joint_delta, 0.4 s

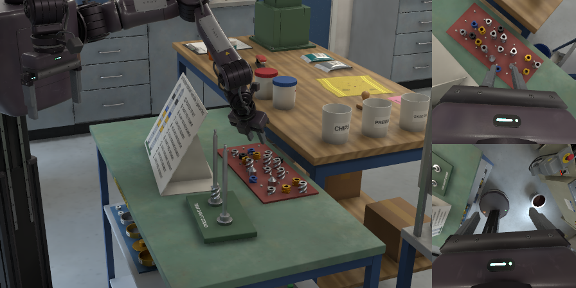R joints -19 142 48 117 -77 49 154, 396 -199 468, 0 0 -100, 0 -100 0, 110. L joints 107 48 -139 87 -76 -13 39, 483 487 174, -2 56 -83, 100 3 -1, 34. Torso joints 827. Base. Camera 1398 -1026 924, -53 75 -40, 82 58 0

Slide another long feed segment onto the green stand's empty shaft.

R498499500502501498502500 L365511524376501492564500 T502 B500500500
